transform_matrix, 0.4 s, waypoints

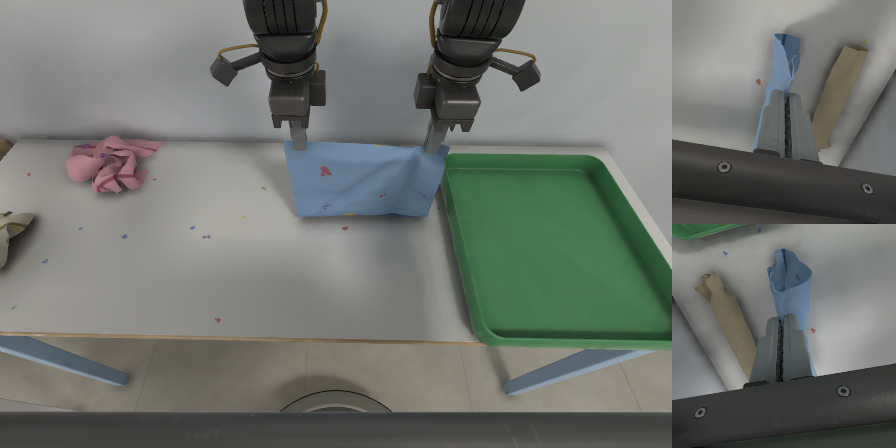R 529 -155 213, 5 0 -100, -100 2 -5, 2. L 534 59 216, 5 0 -100, 100 -2 5, 2. Base. Head 0 55. Camera 122 0 567, 57 0 -82, 0 -100 0
right matrix: -0.021 -0.999 0.049 0.529 -1.000 0.021 -0.001 -0.155 0.000 -0.049 -0.999 0.213; gripper: 0.002
left matrix: 0.019 0.998 0.052 0.534 1.000 -0.019 -0.004 0.059 -0.003 0.052 -0.999 0.216; gripper: 0.002
base: 0.000 0.000 0.000
head: 0.001 0.959

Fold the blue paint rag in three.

right matrix: -0.020 -0.999 0.031 0.500 -1.000 0.020 -0.001 -0.155 0.000 -0.031 -1.000 0.193; gripper: 0.003
left matrix: 0.020 0.999 0.034 0.505 1.000 -0.020 0.000 0.060 0.000 0.034 -0.999 0.195; gripper: 0.003
